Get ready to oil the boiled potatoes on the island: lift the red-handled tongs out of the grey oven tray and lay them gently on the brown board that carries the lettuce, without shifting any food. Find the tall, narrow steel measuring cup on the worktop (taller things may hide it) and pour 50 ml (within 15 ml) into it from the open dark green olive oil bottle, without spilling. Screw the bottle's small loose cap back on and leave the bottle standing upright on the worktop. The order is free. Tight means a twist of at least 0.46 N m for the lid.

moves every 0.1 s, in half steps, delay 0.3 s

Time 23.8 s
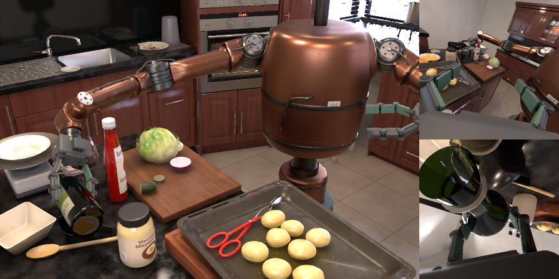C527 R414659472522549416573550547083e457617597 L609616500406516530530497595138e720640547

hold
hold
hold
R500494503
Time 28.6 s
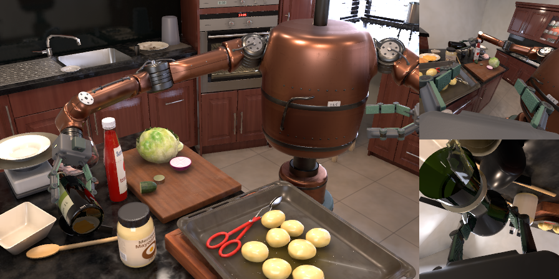C527 R414658472521548415573550546083e456617598 L609616500406516530530497595138e720640547

hold
hold
hold
hold
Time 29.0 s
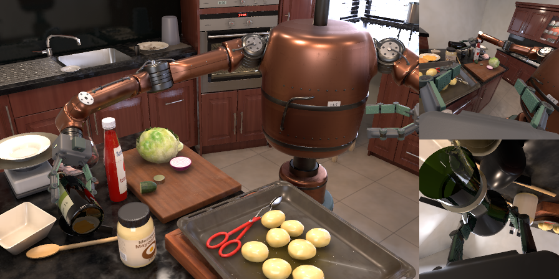C527 R414658472521548415573550546083e456617598 L609616500406516530530497595138e720640547

hold
hold
hold
hold
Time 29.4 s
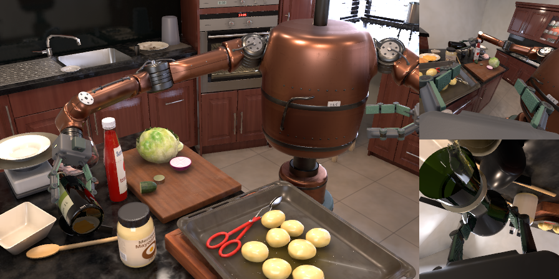C527 R414658472521548415573550546083e456617598 L609616500406516530530497595138e720640547

hold
hold
hold
hold
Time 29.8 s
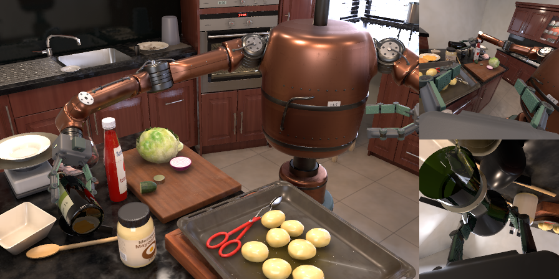C527 R414658472521548415573550546083e456617598 L609616500406516530530497595138e720640547

hold
hold
hold
hold
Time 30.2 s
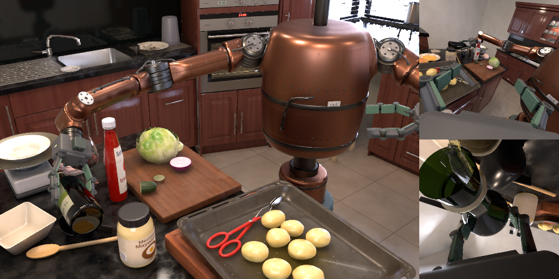C527 R414658472521548415573550546083e456617598 L609616500406516530530497595138e720640547

hold
hold
hold
hold
